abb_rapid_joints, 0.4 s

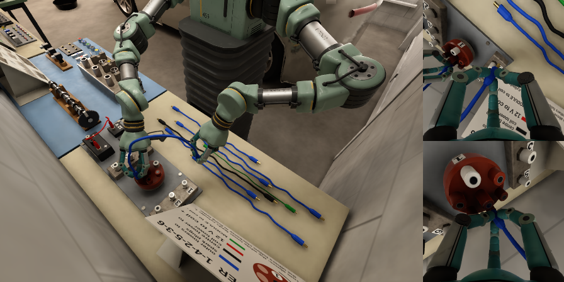R joints 71 -6 -88 52 73 -59 43, 655 152 936, 45 34 -83, 66 50 56, 9, tips 0 -6 143, 11 10 145, -13 11 145. L joints 78 64 -99 121 72 -64 62, 484 276 967, 43 -18 -88, -81 35 -47, 11, tips 0 11 145, 13 -8 145, -12 -7 145. Torso joints 470. Base. Camera 733 536 1535, -46 -39 -80, -66 75 2
T_ROB_R: MoveAbsJ [71.2,-5.9,-87.7,51.9,73.1,-58.9,43.5], vmax, fine, tool0;
T_ROB_R: g_MoveTo 9.4;
T_ROB_R: Set_thumb [0.0,-5.8,142.8];
T_ROB_R: Set_index [11.4,9.7,145.2];
T_ROB_R: Set_middle [-13.5,10.8,145.1];
T_ROB_L: MoveAbsJ [77.9,64.5,-99.0,121.5,72.3,-64.0,62.0], vmax, fine, tool0;
T_ROB_L: g_MoveTo 10.7;
T_ROB_L: Set_thumb [0.0,10.6,145.2];
T_ROB_L: Set_index [12.7,-7.9,145.0];
T_ROB_L: Set_middle [-12.4,-7.4,145.2];
Set_torso [469.7];
Set_base [0.0,0.0,0.0];

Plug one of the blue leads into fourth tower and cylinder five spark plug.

T_ROB_R: MoveAbsJ [71.0,-6.6,-87.5,50.3,74.2,-59.3,42.3], vmax, fine, tool0;
T_ROB_R: g_MoveTo 14.0;
T_ROB_R: Set_thumb [0.0,10.7,131.4];
T_ROB_R: Set_index [-16.7,-9.5,123.4];
T_ROB_R: Set_middle [13.5,-8.3,124.3];
T_ROB_L: MoveAbsJ [78.0,64.4,-99.0,121.1,72.6,-63.9,61.5], vmax, fine, tool0;
T_ROB_L: g_MoveTo 11.3;
T_ROB_L: Set_thumb [0.0,1.6,140.2];
T_ROB_L: Set_index [-19.2,-0.7,124.0];
T_ROB_L: Set_middle [20.6,2.6,121.2];
Set_base [0.1,-0.2,0.0];
